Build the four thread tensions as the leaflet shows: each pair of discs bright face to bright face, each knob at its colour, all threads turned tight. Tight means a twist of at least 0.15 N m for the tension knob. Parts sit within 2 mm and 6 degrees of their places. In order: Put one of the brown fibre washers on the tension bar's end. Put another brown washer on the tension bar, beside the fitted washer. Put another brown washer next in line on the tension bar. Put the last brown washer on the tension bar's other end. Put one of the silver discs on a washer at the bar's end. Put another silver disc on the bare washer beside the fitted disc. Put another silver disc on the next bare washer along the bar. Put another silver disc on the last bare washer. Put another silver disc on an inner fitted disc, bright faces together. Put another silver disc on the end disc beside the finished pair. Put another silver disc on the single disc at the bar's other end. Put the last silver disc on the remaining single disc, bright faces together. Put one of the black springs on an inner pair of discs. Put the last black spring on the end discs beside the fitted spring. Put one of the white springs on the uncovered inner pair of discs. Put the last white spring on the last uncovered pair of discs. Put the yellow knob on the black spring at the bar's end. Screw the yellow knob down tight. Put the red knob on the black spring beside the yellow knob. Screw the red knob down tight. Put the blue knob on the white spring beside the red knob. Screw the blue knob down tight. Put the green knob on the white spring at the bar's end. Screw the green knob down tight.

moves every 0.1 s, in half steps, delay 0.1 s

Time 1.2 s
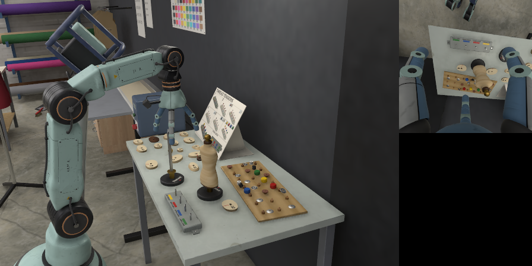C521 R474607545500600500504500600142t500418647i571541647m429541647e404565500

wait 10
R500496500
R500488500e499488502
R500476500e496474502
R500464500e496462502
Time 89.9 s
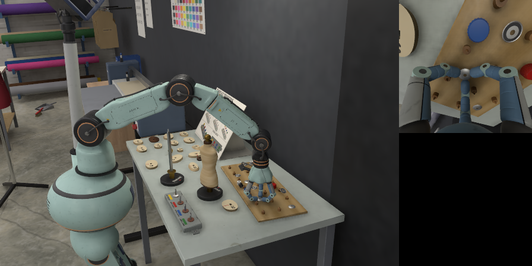C521 R552687568500600500595500531020t500481632i515509632m484509632e480577576

R491458492
R482454483
R466450467
R451446452
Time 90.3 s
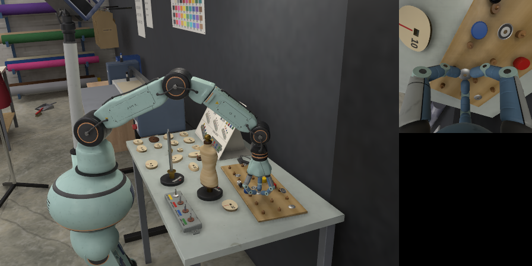C521 R549679566500600500595500531020t500481632i515509632m484509632e476568575

R438448440
R430456437
R427466443499498502500
R425476453
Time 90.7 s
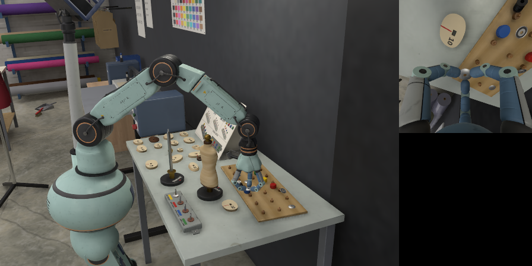C521 R536668553501600500595499531020t500481632i515509632m484509632e466555569

R414484465
R403492480499498502500
R390496495499496502500
R385498508
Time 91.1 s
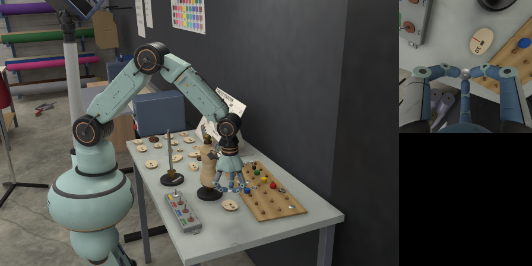C521 R513665546501600500594500533020t500481632i515509632m484509632e454543567

R389504518502498501500
R398510525502496501500
R407518539
R413526552
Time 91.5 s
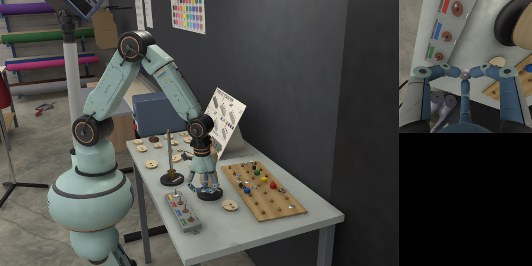C521 R490668552501600500594499535020t500481632i515509632m484509632e443535570

R427530553
R439530546
R455528534
R468526523
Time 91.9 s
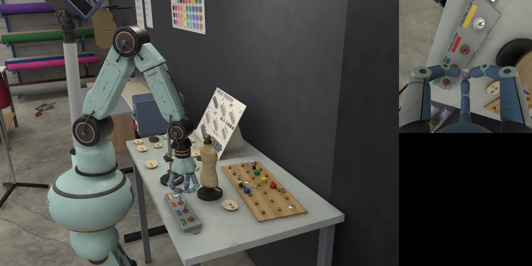C521 R476674561501600500594500535020t500481632i515509632m484509632e442533574

R483522513
R495516504
R500512500
hold
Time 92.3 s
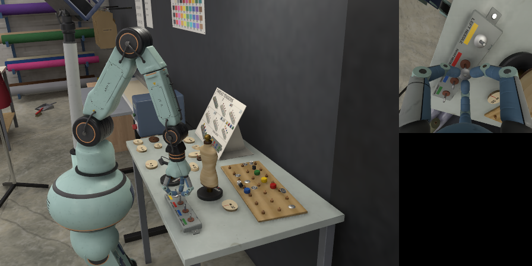C521 R474678563500600500594500535020t500481632i515509632m484509632e445535573

R500502500
hold
hold
R500502500
R500504500
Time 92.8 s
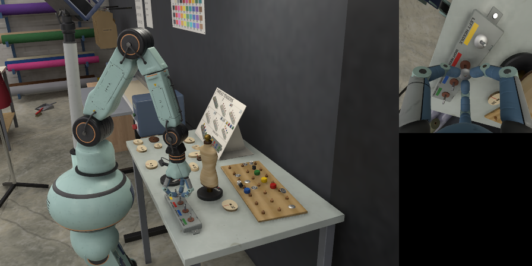C521 R474679563500600500594500535020t500481632i515509632m484509632e445535573

R500506500
R500506500
R500506500
R500506500
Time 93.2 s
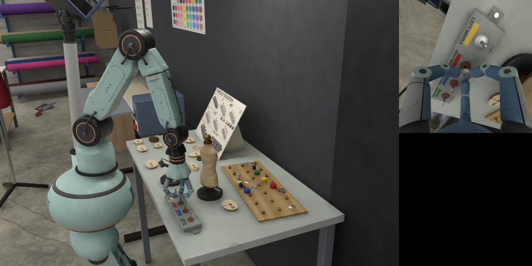C521 R474680563500600500594500535020t500481632i515509632m484509632e446536573

R500506500
R500506500
hold
hold
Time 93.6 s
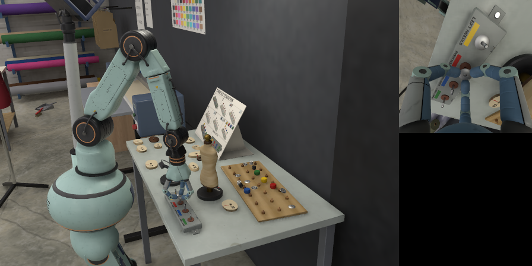C521 R474681563500600500594500535020t500481632i515509632m484509632e447537573

hold
R500504500
R500508500
R500510500
R500510500
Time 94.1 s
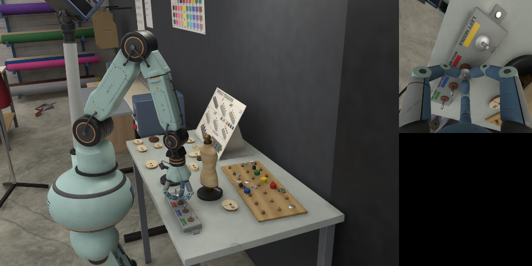C521 R474683563500600500594500535020t500481632i515509632m484509632e449538572

hold
hold
hold
R500508500
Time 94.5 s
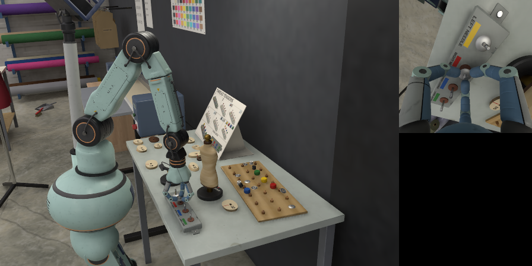C521 R474683563500600500594500535020t500481632i515509632m484509632e449538572

R500514500
R500514500
R500512500
R500508500
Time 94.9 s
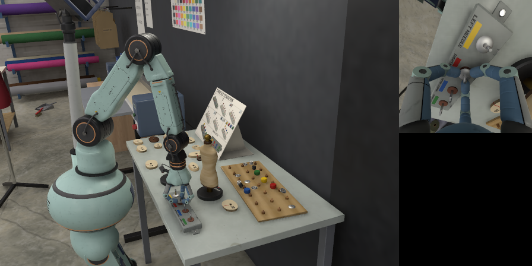C521 R474686563500600500594500535020t500481632i515509632m484509632e452541572

R500504500
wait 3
Rt500502499i496498498m504498498
Rt500501500i499500500m501500500
Rt500498500i502501500m498501500
Rt500495500i504502500m496502500
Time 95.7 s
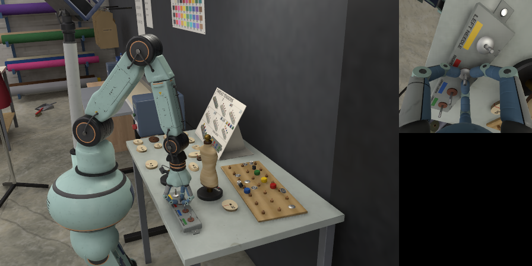C521 R474687563500600500594500535021t500481632i515509632m484509632e452541571

Rt500493500i507504500m493504500
hold
hold
hold
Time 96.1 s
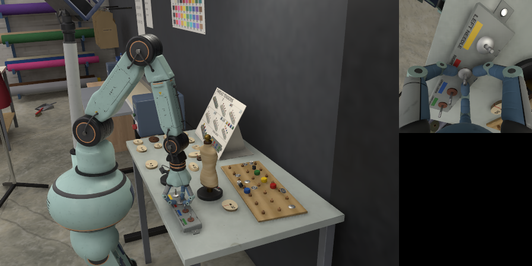C521 R474687563500600500594500535036t500474632i522513632m477512632e452541572

hold
hold
R500492500
R500478500
R500466500
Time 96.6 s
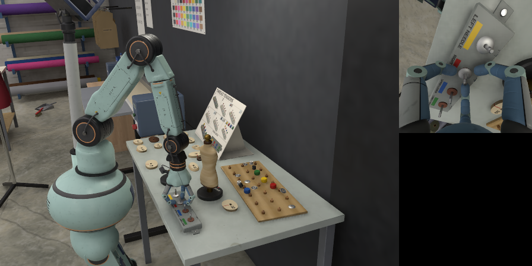C521 R474685563500600500594500535036t500474632i522513633m477513633e450539572

R501458498
R510458490500498500500
R526460478
R546462464499496502500
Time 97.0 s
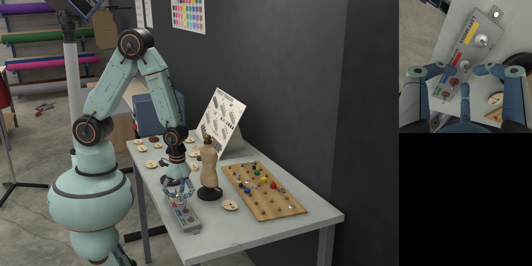C521 R477675561501600500593499536036t500474632i522513633m477513633e443534573

R561464454499492502500
R574466450500490500500
R581470454500488500500
R580478465500484500500
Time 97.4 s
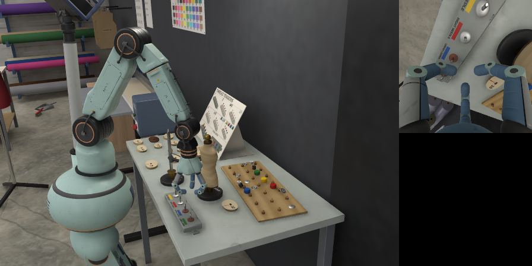C521 R492668551500600500590500543036t500474632i522513633m477513633e445536570

R583484476500480500500
R585492488498476499500
R586496503498472499500
R589500521501464498500
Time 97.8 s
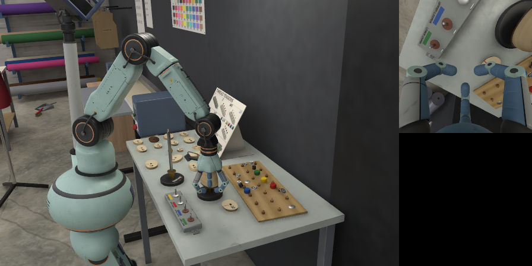C521 R510665548499600500581501558036t500474632i522513633m477513633e453542568

R599502540501456498500
R603502554501452498500
R599498561499454497500
R590498565499460497500
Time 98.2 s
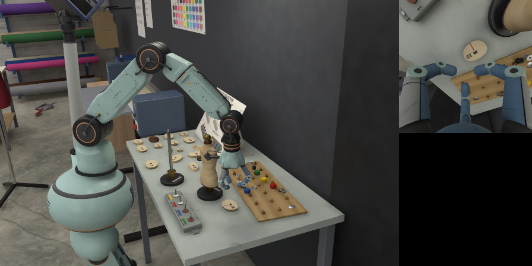C521 R529665557499600500561500579036t500474632i522513633m477513633e464551573

R574500567500468500500
R554504567501476498500
R543510570501480498500
R530514572501484498500
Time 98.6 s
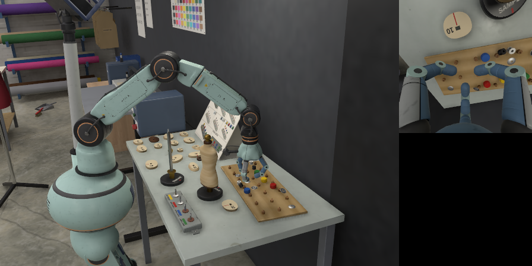C521 R544665572500600500541500591036t500474632i522513633m477513633e471560580

R522516579501486498500
R510522584501488498500
R500526585500490500500
R493530581500490500500
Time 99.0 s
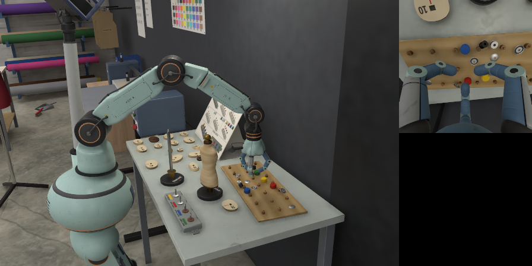C521 R547670590500600500531500595036t500474632i522513633m477513633e473564589

R490532575
R487534564501496498500
R489532544
R490528526502498501500
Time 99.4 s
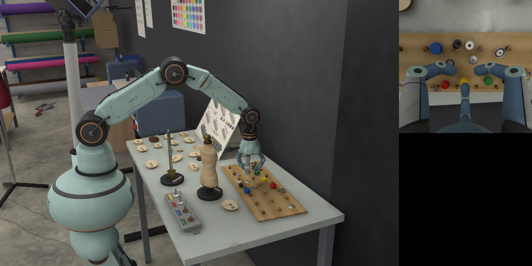C521 R545677605500600499527500596036t500474632i522513633m477513633e474566596

R496520511
R499514502
R500508500
R500504500
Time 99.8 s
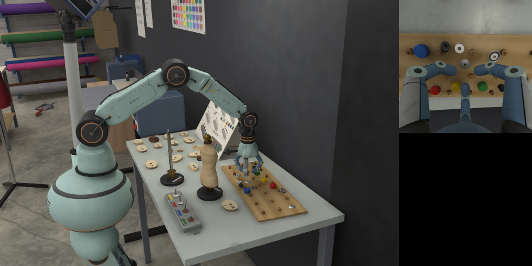C521 R544681607500600500526500596036t500474632i522513633m477513633e475568597

R500502500
hold
hold
hold
R500510500500494500500
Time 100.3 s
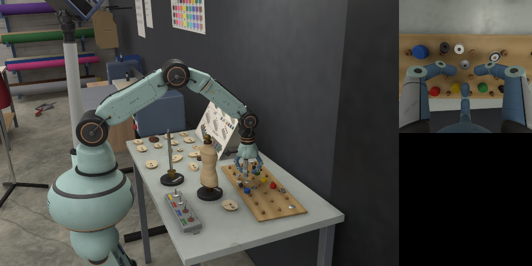C521 R544681607500600500526500596036t500474632i522513633m477513633e475568597

R500522500500490500500
R500530500
R500532500500496500500
R499528502
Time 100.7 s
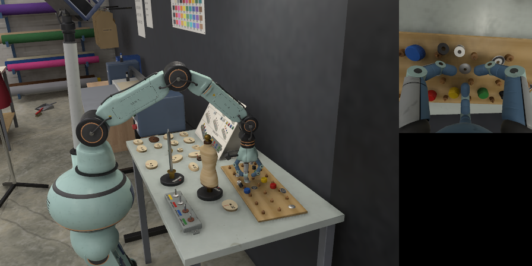C521 R544688607500600500521500598036t500474632i522513633m477513633e477571597

R499522502
R502512501
R500510500
Rm500502501
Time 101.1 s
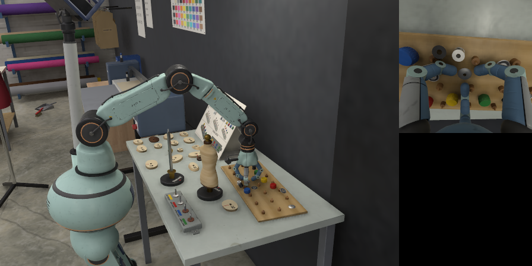C521 R544690607500600500521500598036t500474632i522513632m477512632e478573597

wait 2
Rt500505501i496498501m504499501
Rt500505500
Ri496498500m504499500
Rt500503500i496498500m505498500
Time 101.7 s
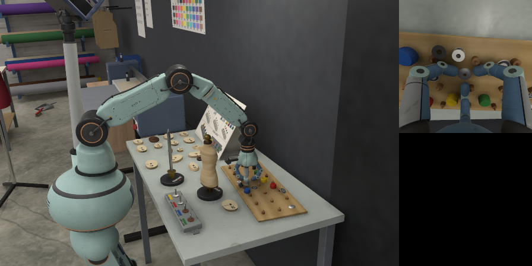C521 R544690607500600500521500598029t500478633i519511633m479511632e478573597

Rt500503500i496498500
Rt500503500i496498500m504499500
Rt500503500i496498500m504499500
Rt500503500i496498500m504499500
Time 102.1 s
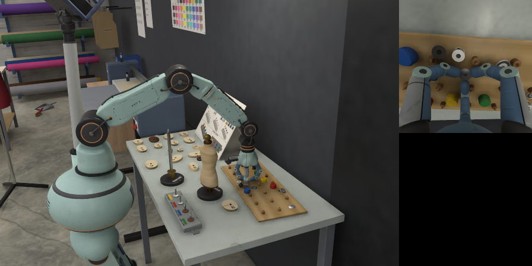C521 R544690607500600500521500598021t500482633i515509633m483509633e478573597

Rt500500499i498499499m502500499
Rt500502498i495497497m505498497
Rt500504497i493496495m508497495
hold
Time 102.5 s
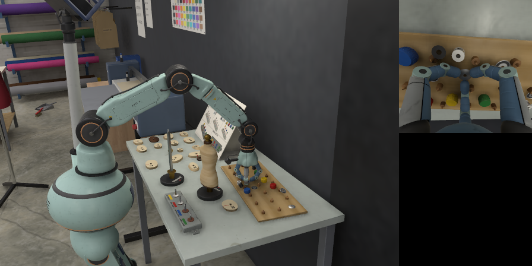C521 R544690607500600500521500598021t500481632i515509632m483508632e478573597

hold
hold
R500494500
R500484500
R500472500t500504498i495497497m506497497
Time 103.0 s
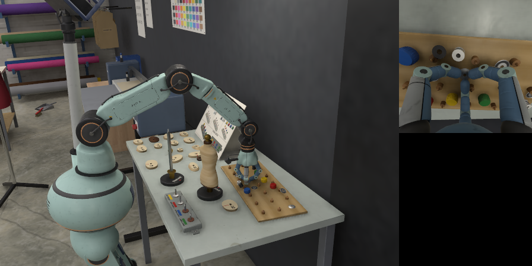C521 R544689607500600500521500598010t500485630i510506629m489506629e477572597

R501464498t500503499i497498499m503498499
R504458489500502500500t500501502i501500504m500500504
R507458476t500502503i500500505
R505470480500502500500t500502503m501500504
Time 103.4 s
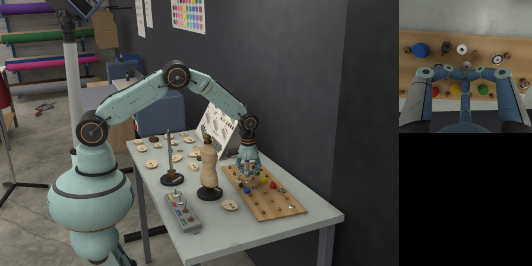C521 R545680605500600500522500598006t500487632i509505632m491505631e475568595

Rt500504501i497498501m503498501
Rt500505500i496497500m504498500
Rt500505500i496497500m505497500
Rt500505500
